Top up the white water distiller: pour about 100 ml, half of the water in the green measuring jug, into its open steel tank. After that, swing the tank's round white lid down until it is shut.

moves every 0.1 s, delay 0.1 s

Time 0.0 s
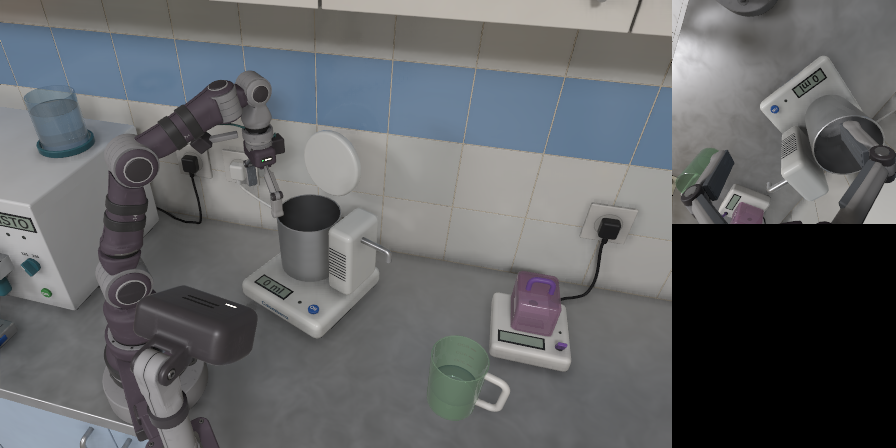C537 R472617422500600500451500587092e434584397

hold
R501503499501503499500
R503507497502508498500
R505513495503515496500
R508518492505521495500
R510522490506526494500
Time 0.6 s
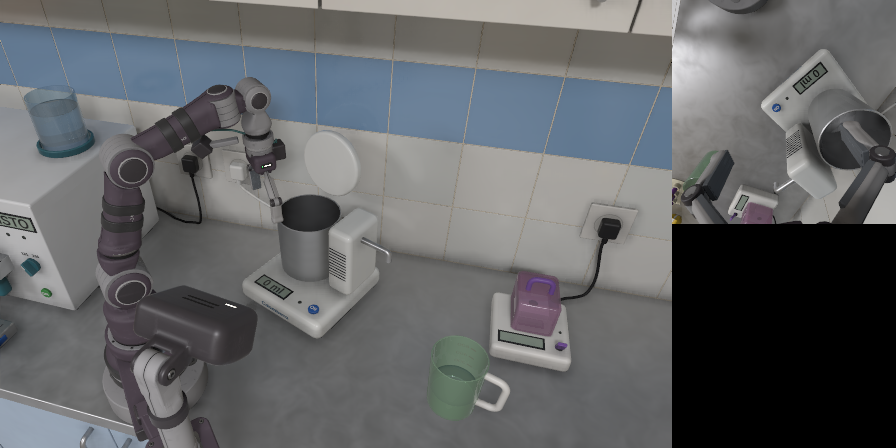C537 R473620421503600502460499592092e432584396

R514527487508533492500
R519534485512543490500
R525539483516552488500
R531541481520558488500
R535540479524561488500
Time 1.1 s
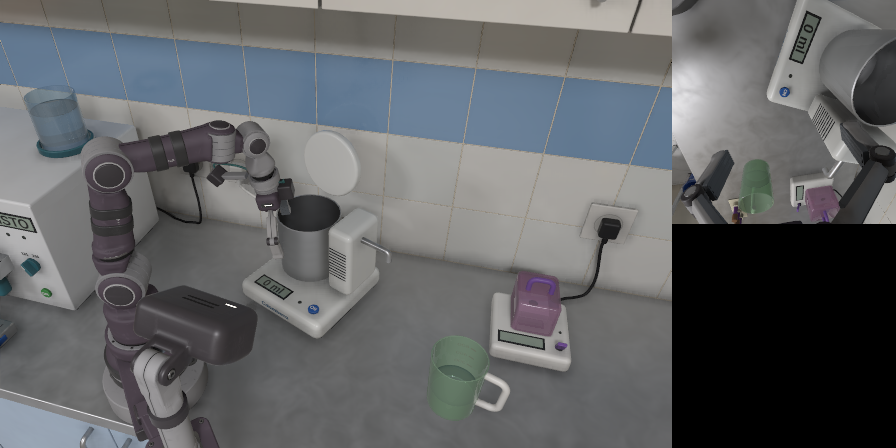C537 R480632416519598511512486598092e428582391

R539538478526561488500
R541536477529560489500
R544533477531559489500
R545531476534557489500
R546529475537556489500
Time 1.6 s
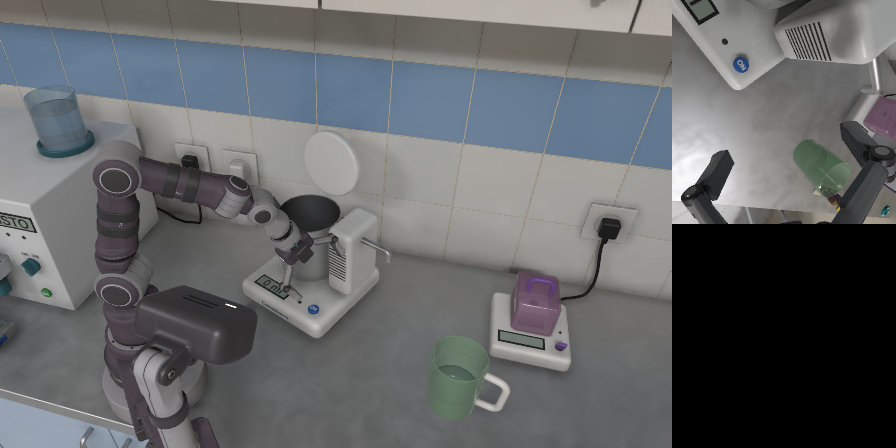C537 R496647407546586519573450547092e432583390

R547528474539554489500
R547526473542552488500
R547525471544549488500
R546525469546547487500
R545524467548544486500
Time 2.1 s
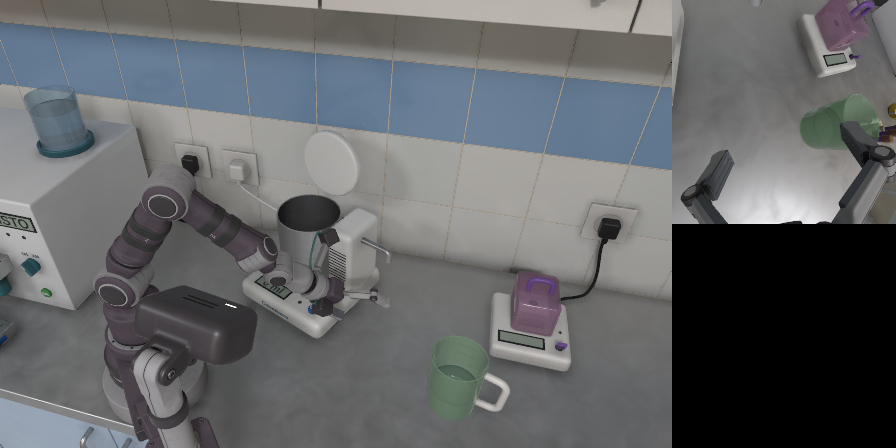C537 R515658397573566520567438459092e448589386

R543524466550541485500
R540523465550537485500
R535521466547532485500
R528518470540526486500
R520514478530519489500
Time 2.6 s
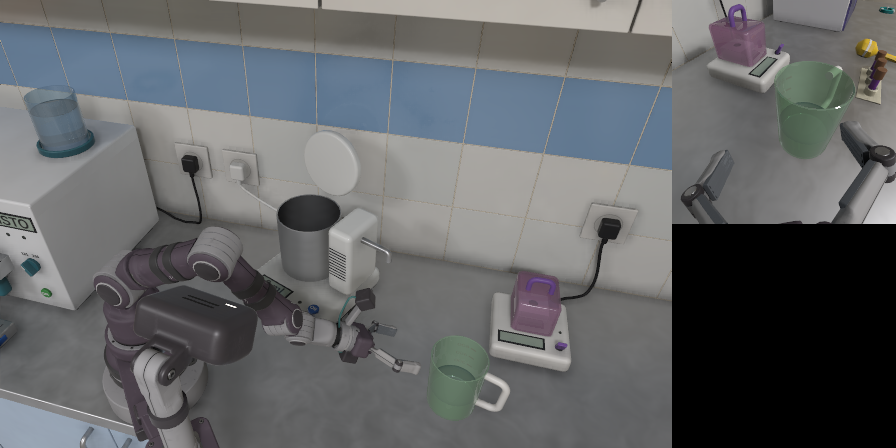C537 R531667384591539512521479405092e462607376

R513509485519512493500
R507505492510506496500
hold
R501501499
hold
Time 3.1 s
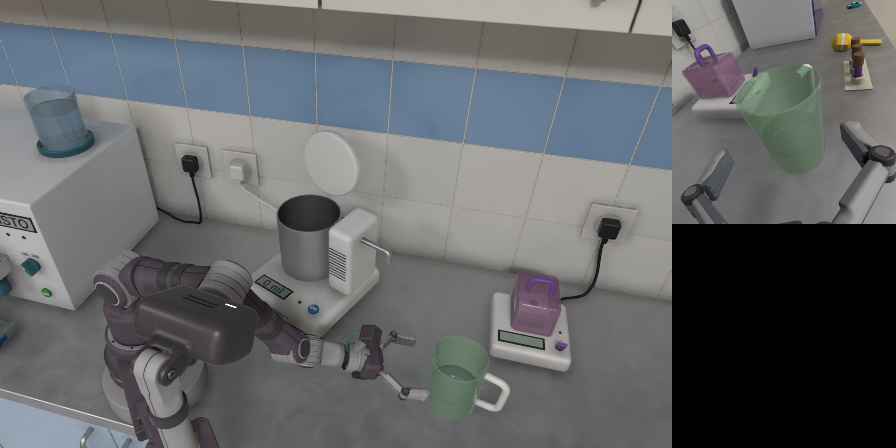C537 R535670379595529506506500400092e464617371

hold
hold
R503504501
R506509500
R514517500
R520524500
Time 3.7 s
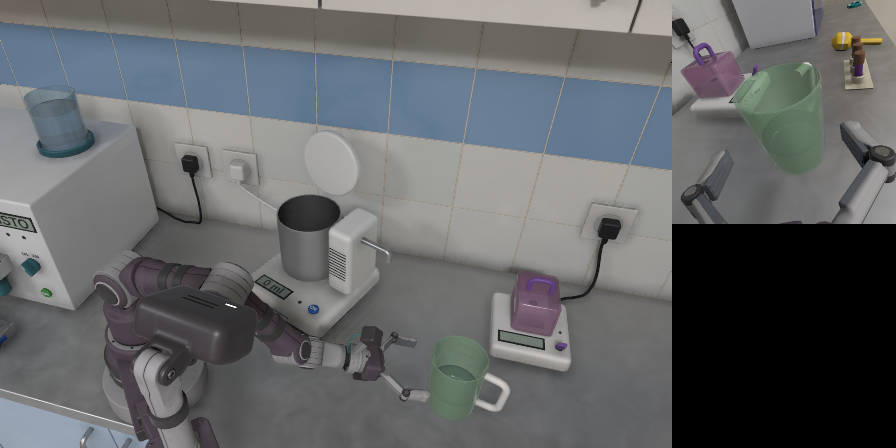C537 R536671379595529506507500400092e465618371

R527526501500500501500
R530526501
R530521501
R527516501
R521510501
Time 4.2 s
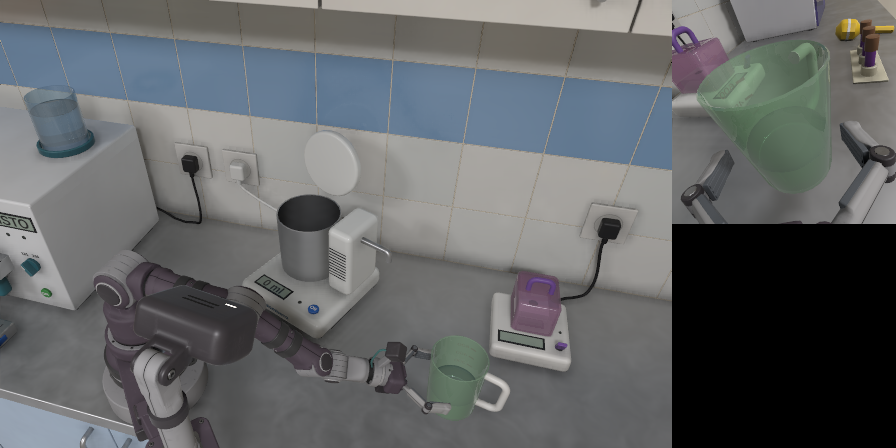C537 R546680380595530507507500400092e468632374

R515506500
hold
hold
hold
hold
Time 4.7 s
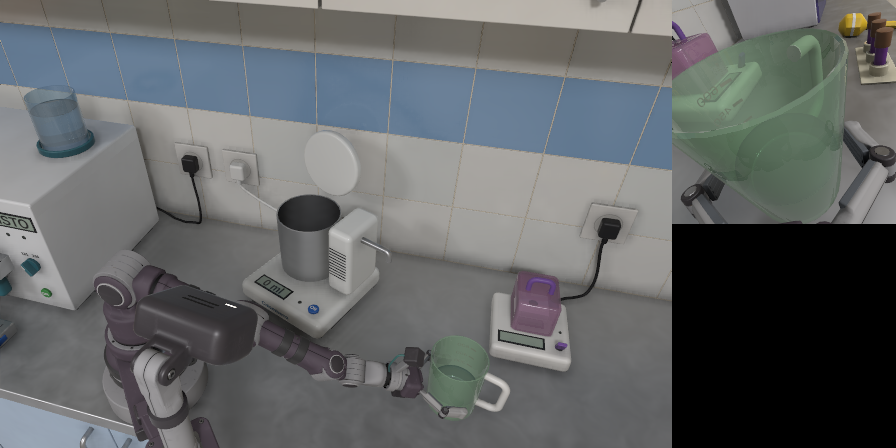C537 R552683380595530506507500400092e467643378

hold
hold
R500500500500500500472
hold
hold
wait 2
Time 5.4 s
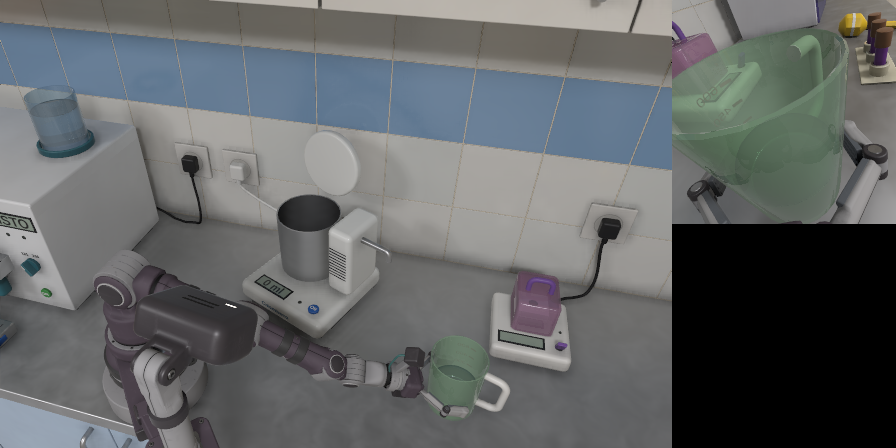C537 R552683380595530506507500400085e467643378

hold
R500497500
R500493500500499500500
R498483502500497500500
R494472504499494500500
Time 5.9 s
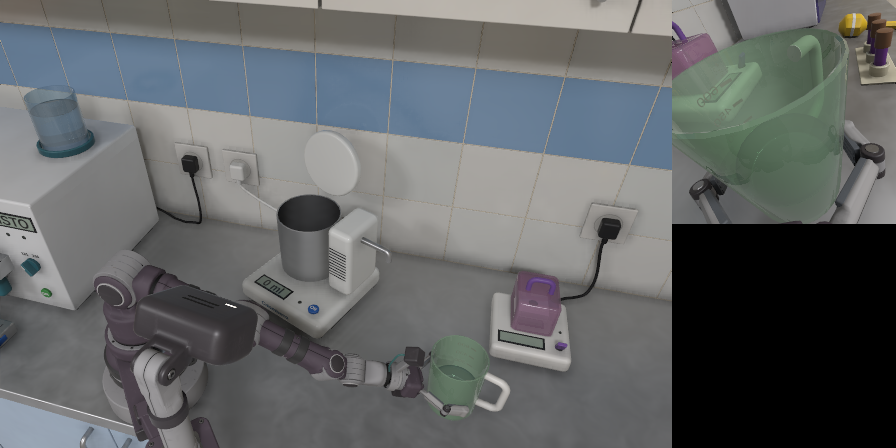C537 R552682380595530507507500400085e467642378

R487458507497490502500
R477445511494485503500
R467438517490482506500
R456436524486480507500
R449439532482480508500
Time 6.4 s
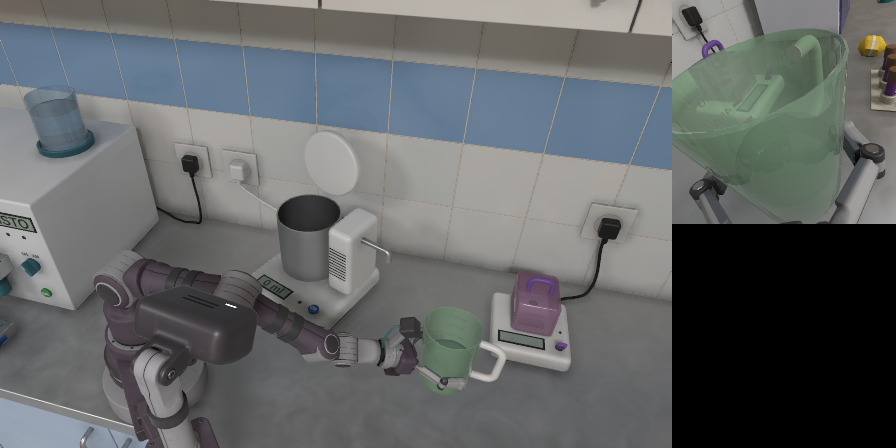C537 R546666383592534518521495402085e466620373

R443444538480480508500
R441449544480481508500
R439455549480482507500
R439461554480483506500
R439467558480483505500
